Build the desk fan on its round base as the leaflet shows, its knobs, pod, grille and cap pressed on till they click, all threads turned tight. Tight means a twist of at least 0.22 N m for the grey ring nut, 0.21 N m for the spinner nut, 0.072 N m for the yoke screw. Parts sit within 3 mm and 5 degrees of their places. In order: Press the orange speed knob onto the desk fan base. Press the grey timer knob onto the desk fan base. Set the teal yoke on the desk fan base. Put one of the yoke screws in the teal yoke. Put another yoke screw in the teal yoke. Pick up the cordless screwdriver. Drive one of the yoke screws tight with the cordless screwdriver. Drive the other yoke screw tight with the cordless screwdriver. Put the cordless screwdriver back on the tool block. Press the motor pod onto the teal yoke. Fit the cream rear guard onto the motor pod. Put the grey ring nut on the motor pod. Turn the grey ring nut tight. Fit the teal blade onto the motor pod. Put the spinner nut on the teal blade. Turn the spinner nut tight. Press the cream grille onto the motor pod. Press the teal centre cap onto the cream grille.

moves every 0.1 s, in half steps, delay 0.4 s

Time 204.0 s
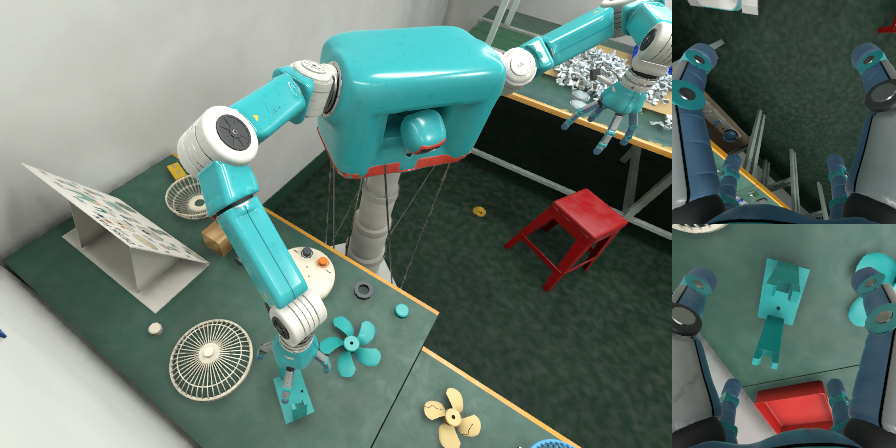C551 R497680307495600496596503472124t500431623i569500623m500569623r431500623e467585358 L673614430500600500533500594124t500569623i569500624m500431624r431500624e695570498

R496512491503564495500e514514492
R498512496502554497500e516506493
R501510498501542498500
R497504501500524500500
hold
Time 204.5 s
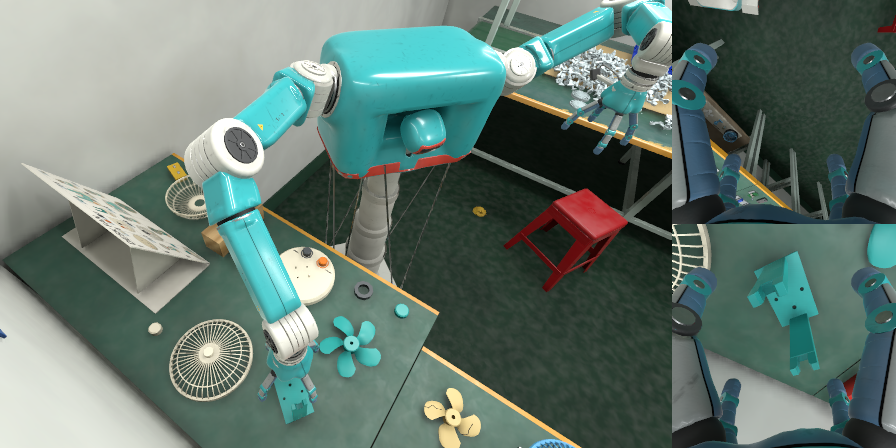C551 R496684304499600499561500421124t500431623i569500623m500569623r431500623e469589357 L673614430500600500533500594124t500569623i569500624m500431624r431500624e695570498

R499498502
hold
hold
hold
R501496503
